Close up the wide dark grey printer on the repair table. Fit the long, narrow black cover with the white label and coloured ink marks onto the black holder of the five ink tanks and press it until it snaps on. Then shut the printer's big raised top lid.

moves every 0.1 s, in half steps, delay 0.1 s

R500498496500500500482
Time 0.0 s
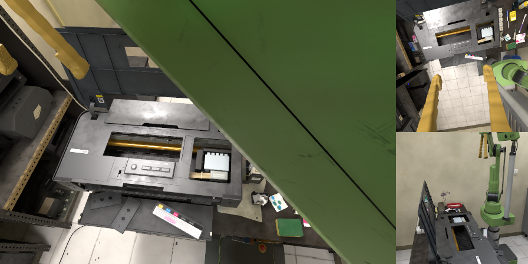C559 R447554304500600500599500489096e543540217

R502512494500506500500
R506530490500516500500
R510552486500526500500
R509572484500536500500
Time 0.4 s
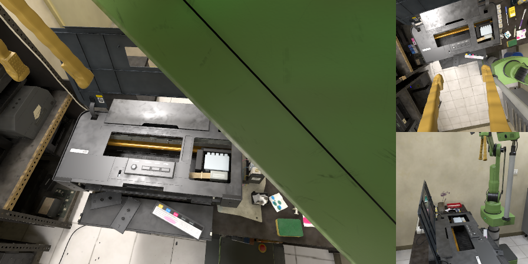C559 R448558303500600500598500481086e546540215

R513590480500546500500
R517594475500548500500
R515598473500550500500
R515602473500552500500
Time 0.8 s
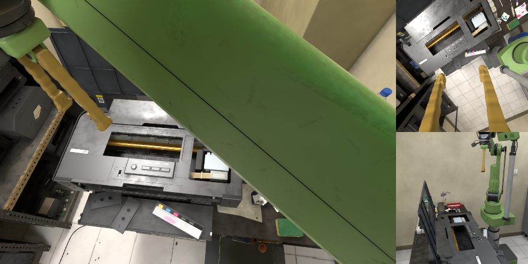C559 R451578300500600500587500450078e555539208

R517602473500552500500
R519600473500550498500
R519600477500550498500
R521604479500550500500
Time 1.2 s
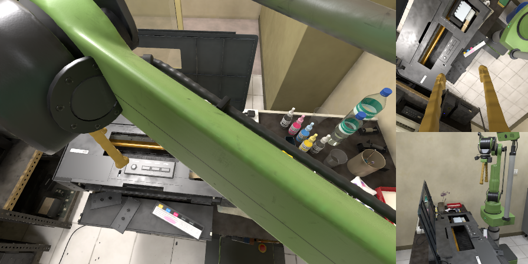C559 R455600295500600500562500421078e563539201

R521604479500550500500
R519604477500550500500
R517606477500550500500
R519608475500550500500
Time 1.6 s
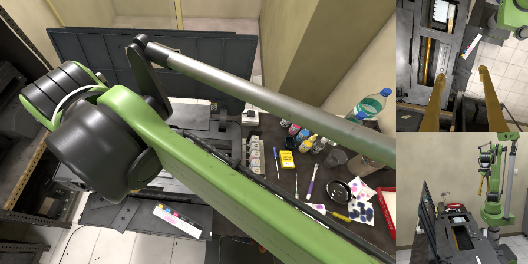C559 R459623291500600500529500404078e567539198

R521610473500550500500
R525612471500548500500
R527610467500546500500
R527604465498542500500
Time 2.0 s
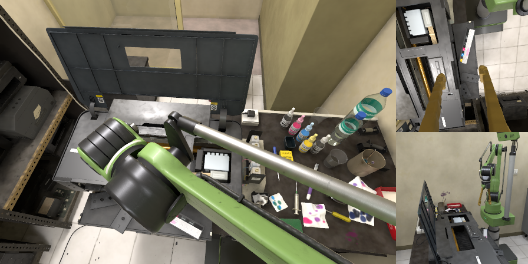C559 R465648285500600500492500400078e568539197

R529600463498540500500
R531598463500538498500
R529594465500530498500
R523596471500524500500
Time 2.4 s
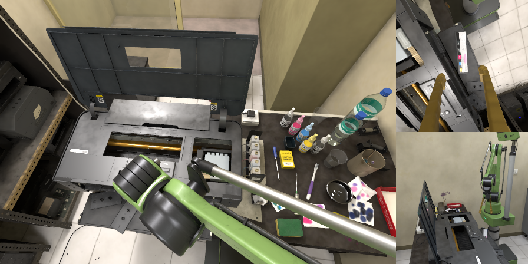C559 R471670278500600500464500407078e567539198

R515592481500516500500
R506586490
R500586496
R498584500
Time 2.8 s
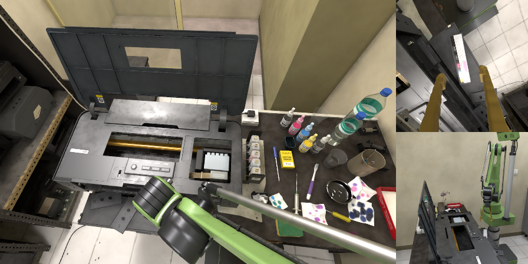C559 R474690275500600500455500410078e558539205

R500574500
R498558498
R500534496
R500514496
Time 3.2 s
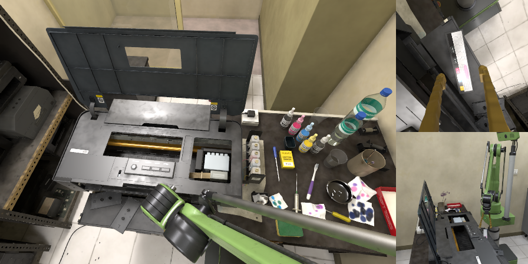C559 R474705275500600500456500410078e544540216

hold
hold
R498498498
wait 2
R498498496
R498498496500502500500
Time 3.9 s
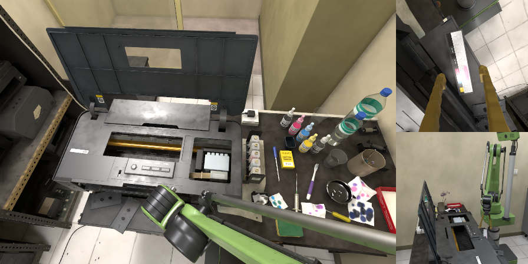C559 R474706275500600500456500410078e542540218

hold
R498498498
hold
R498502498
R500520500
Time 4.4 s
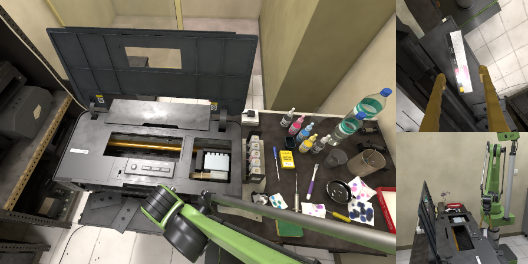C559 R473706275500600500455500411078e542540217

R498540502500498500500
R496556504
R498558504
R498552502
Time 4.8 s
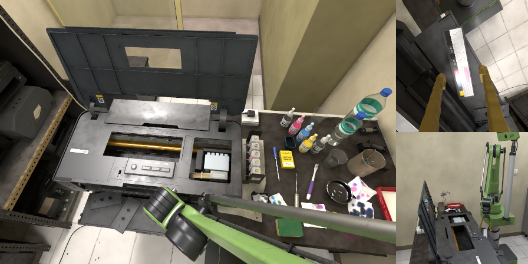C559 R473714275500600500456500410078e534543224

R500542500
R500534498
R500524498
R500512498
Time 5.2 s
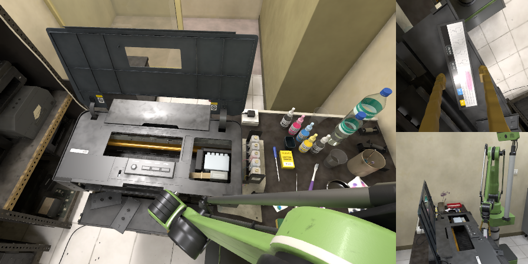C559 R473724276499600500456500410078e523547233

hold
hold
hold
R498498498500500498460
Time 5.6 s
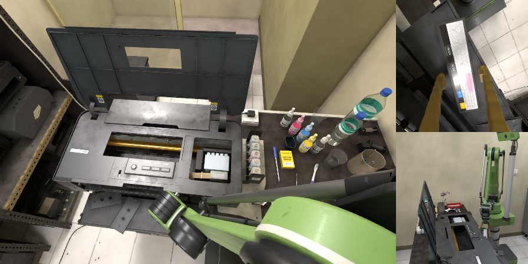C559 R473725276500600500456500410078e521548234

R498498498500500498460
R500500498500500500460
R500500498500500500460
R500498498500500500460
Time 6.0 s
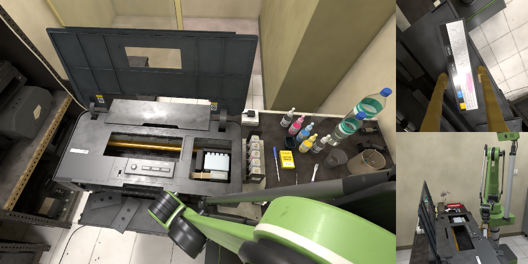C559 R473725276500600500456500410065e521548234

R498498498500500500460
R500498498500500500490
R498498498500500500490
R500494496500500500490
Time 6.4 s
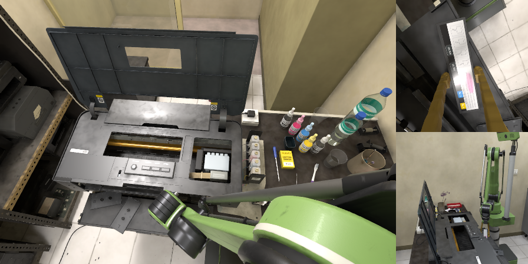C559 R473725276500600500456500410057e521548234

R500476496
R500454494
R500432494500496500500
R498416496502490500500
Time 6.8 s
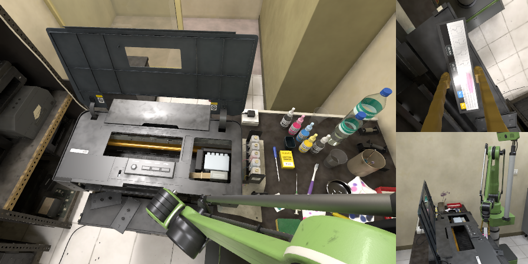C559 R473719276501600499456500410057e526546230

R498402496502486502500
R500394496500484502500
R504392496500482502500
R508396500502480500500
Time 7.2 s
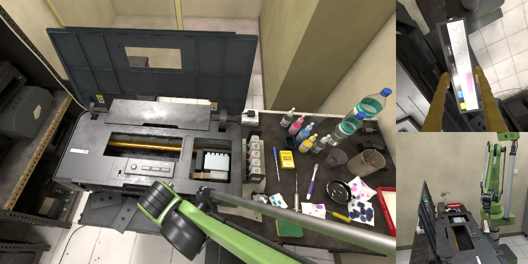C559 R473698276500600499466499406057e546540215

R524406507502480500500
R545422521500480500500
R571454534500480500500
R589482543502482500500
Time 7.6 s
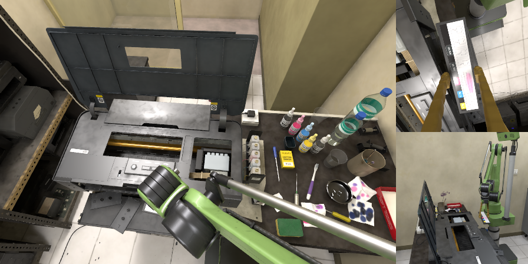C559 R480679279500600499480499402057e564539200

R598496551502482500500
R598498551502482498500
R598500549502484496500
R602500545504484496500
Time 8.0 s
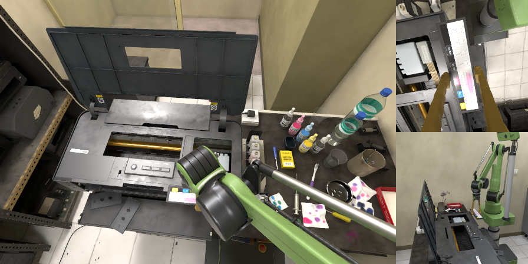C559 R500679290499600499493498400057e568540192

R603500541504484498500
R601502539502486498500
R601504537502488496500
R601504535502488496500
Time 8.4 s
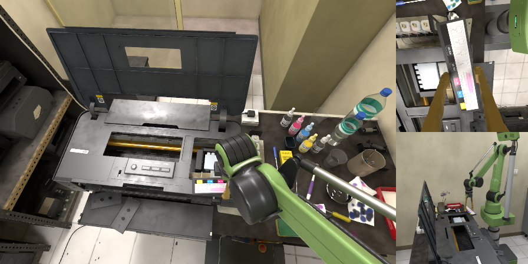C559 R522679299498600499504499400057e566540187

R603504531502488496500
R605504528502488496500
R605502526502490496500
R599500527502490496500
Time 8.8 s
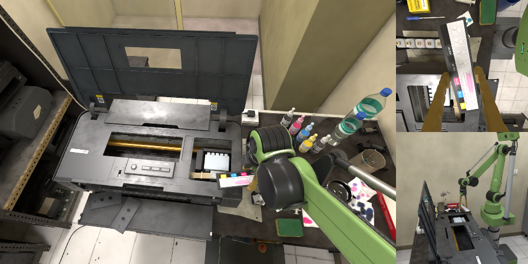C559 R544680305498600499512499401057e562540187

R581500521502492496500
R559500514502494496500
R532498505
hold
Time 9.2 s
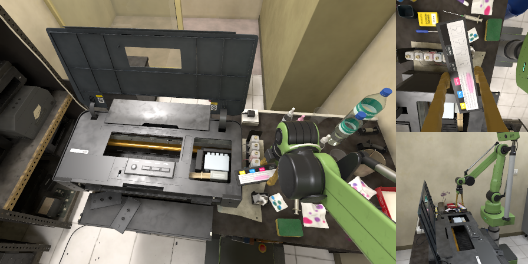C559 R559681309499600500517500402057e559539190

hold
R500498500500498498500
R500500508500488500500
R499500518500478500500
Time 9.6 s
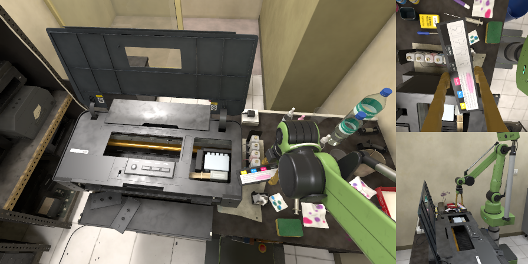C559 R559681310501600500519500402057e559539191

R499502528500466500500
R499504534500456500500
R501506538500452500500
R503506540500450500500
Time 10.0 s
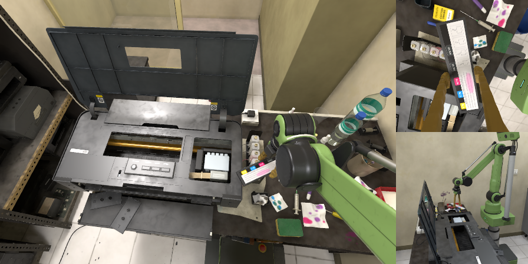C559 R559682317500600500545500411057e559539198

R503504542500450500500
R501504542500450500500
R501504542502450500500
R501506540502450500500
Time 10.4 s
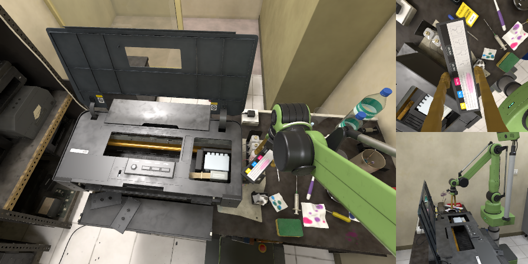C559 R560684326500600499575499434057e559539209

R501512542500450500500
R504520546500450500500
R504534550500452500500
R504546550500456500500
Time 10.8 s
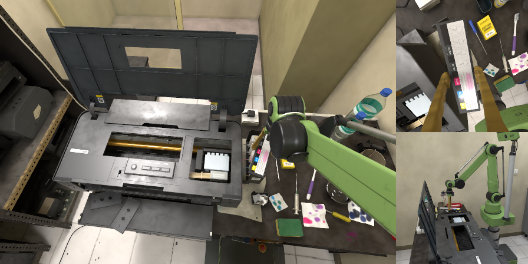C559 R560688336500600500594500466057e559540221

R504558546500466500500
R503562538502476500500
R503558524502486500500
R502550510
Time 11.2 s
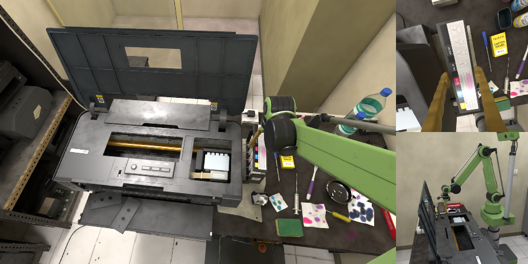C559 R561701346500600500599500488057e559544239

R500540502500498500500
R498528500
R498514498
hold
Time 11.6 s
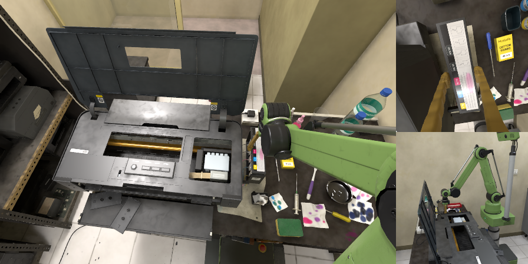C559 R561709347500600500599500490057e559547249

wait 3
R500498498
R502498498
hold
hold
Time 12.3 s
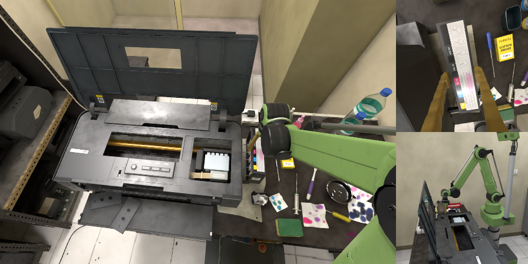C559 R561709347500600500599500490057e559547249

hold
R500498498
R500502500
R500504500
R500506500
R500506498
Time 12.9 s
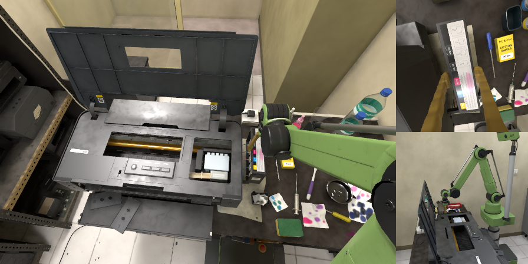C559 R562710347500600500599500490057e559547250

R500506498
R500506498
R498506498
R498508498
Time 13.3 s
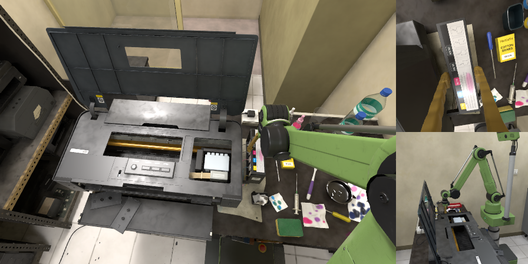C559 R562712347500600499599500490057e559548252

R500510500
R500498498500500500500
R500498500
hold
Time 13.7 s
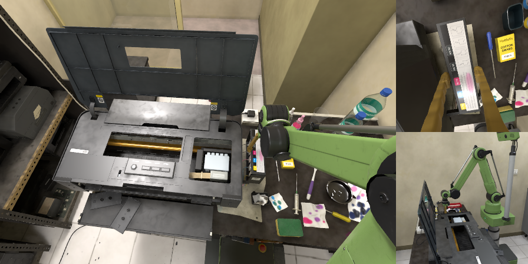C559 R562712347501600499599499490057e559548252

hold
hold
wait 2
R498500500500500502500
hold
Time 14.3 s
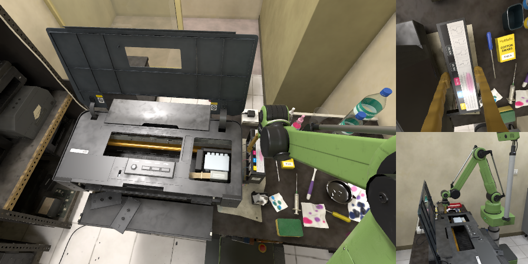C559 R562712347501600500599499490057e559548252

R500500500
hold
R498502500
hold
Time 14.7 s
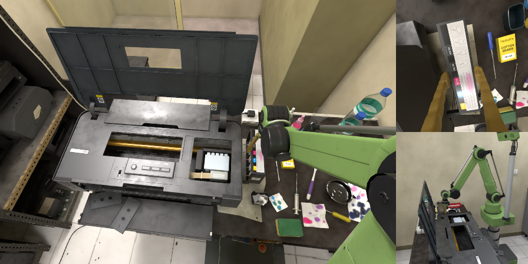C559 R562712347500600500599500490057e560548252

hold
R500502500
R500502498
hold
R500502498500498500500
hold
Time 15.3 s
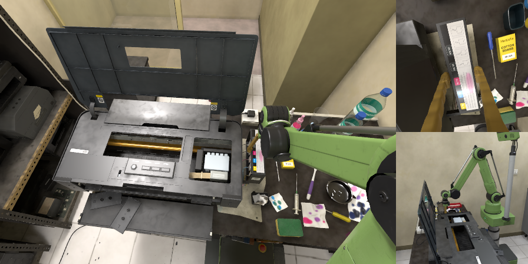C559 R562713346500600500599500490057e560548252

hold
R498502500
R498504500500500500500
R500506498500502500500
hold
R500508498
hold
R500506498
R500506498500500500500
hold
R500498498
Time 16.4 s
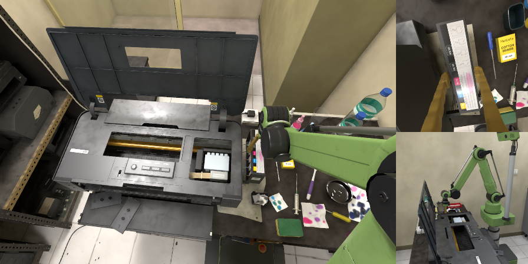C559 R562713346500600500599500490057e560548252

hold
hold
hold
hold
hold
R500496498
hold
hold
R500498498
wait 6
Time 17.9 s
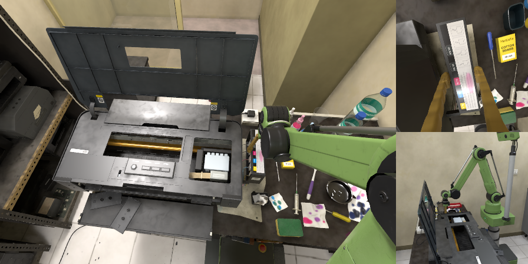C559 R562713346500600500599500490057e560548252

R498500498
hold
hold
R500498498
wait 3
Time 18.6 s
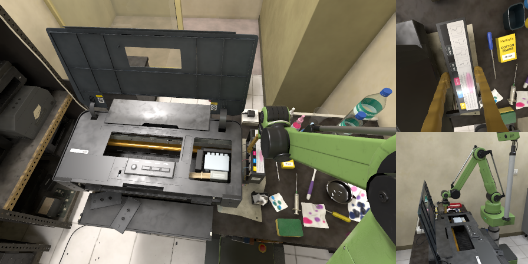C559 R562713346500600500599500490057e560548252

R500498498500500500521
hold
hold
hold
hold
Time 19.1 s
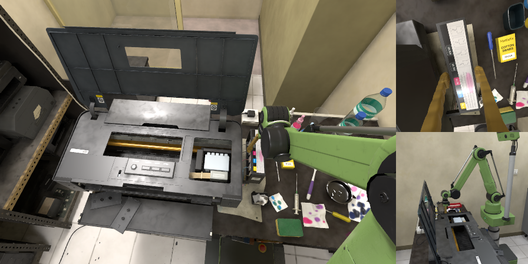C559 R562713346500600500599500490064e560548252

hold
hold
hold
R500476496
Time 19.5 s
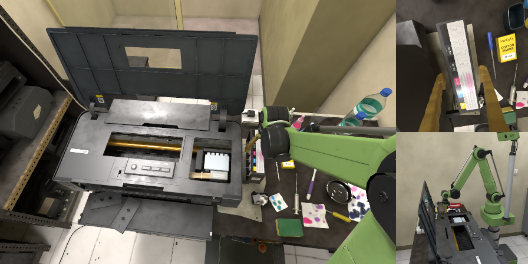C559 R562713346500600500599500490078e560548252

R500450492
R498428488
R496416492502498500500
R482406497502490498500
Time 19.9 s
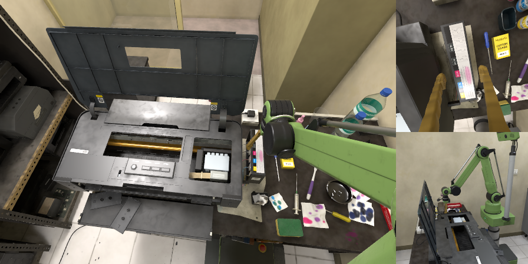C559 R561702345500600500599500490078e559545244

R466398501504482496500
R444398510506472494500
R429400516506464494500
R419402519506460494500
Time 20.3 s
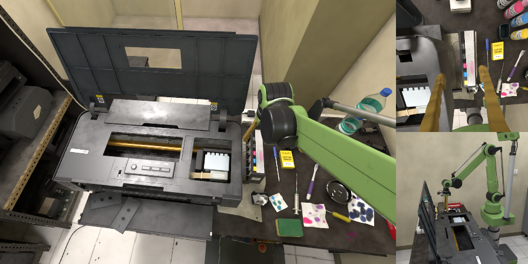C559 R553681347503600503600497506078e558541226

R419404519508458492500
R421402521508458492500
R421398523508458494500
R423398525508458494500
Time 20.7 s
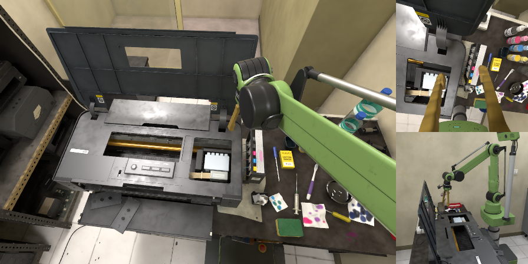C559 R536660351508599509593490535078e556539216

R425400521508458494500
R423400521508458494500
R421400521508458494500
R421400519508458494500
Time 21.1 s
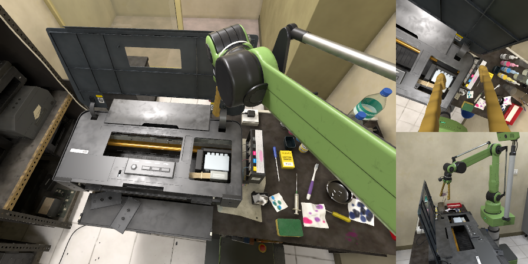C559 R520639356509598516578483560078e556539212

R421400519508458494500
R421400519508458494500
R419400519508458494500
R419406523508458494500
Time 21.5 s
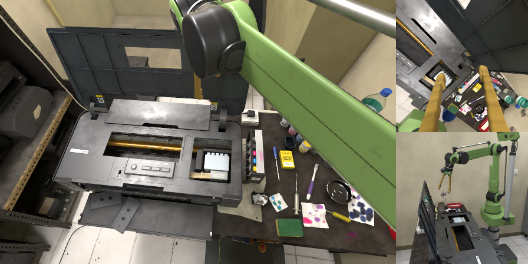C559 R503618360509597523555476580078e555539212

R421416529508460494500
R421426541508466494500
R424434551506470496500
R426448563506474496500
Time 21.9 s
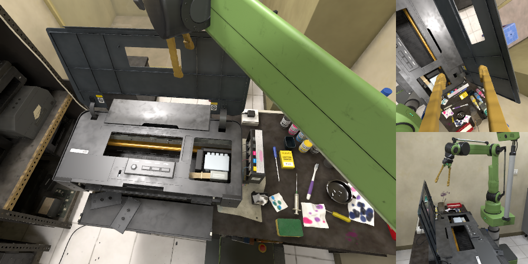C559 R487601368507595530531470590078e551540218

R428460574506478498500
R433472578504484498500
R441480578504488498500
R447488578504488500500
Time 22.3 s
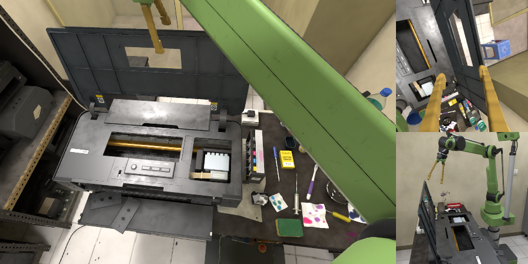C559 R473593384505595532517468593078e541543234

R450494574504488500500
R468514557
R483534537502496500500
R497544520
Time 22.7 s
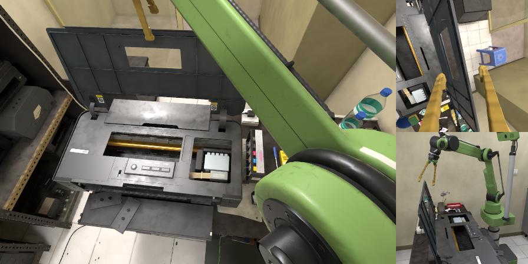C559 R464595398504594533511466594078e532550250

R500548514
R500546512
R502538508
R500524506
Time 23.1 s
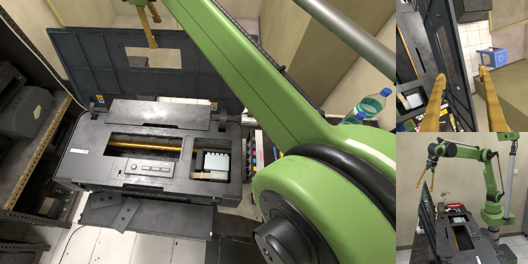C559 R464605402503594534510466593078e531551252

hold
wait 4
R498496496
hold
hold
